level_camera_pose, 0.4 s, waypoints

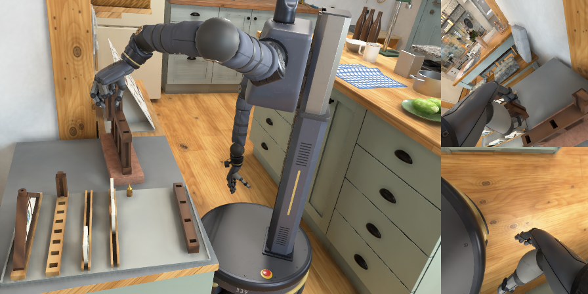R 235 1125 1623, 60 74 -31, -61 67 44, 96, tips 15 -12 123, 21 106 124, 4 106 125, -13 107 122, -28 104 102. L -273 459 1035, -1 100 -1, 94 2 35, 21, tips 15 -29 124, 24 -65 125, 7 -65 125, -10 -43 56, -22 -42 51. Base. Camera 1413, 6 48 88, 99 -12 0
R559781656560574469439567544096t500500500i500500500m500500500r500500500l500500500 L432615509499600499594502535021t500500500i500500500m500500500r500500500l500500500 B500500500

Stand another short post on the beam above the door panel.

L437617523500600499593501537006t502478493i498511496m499512496r500501500l501501501
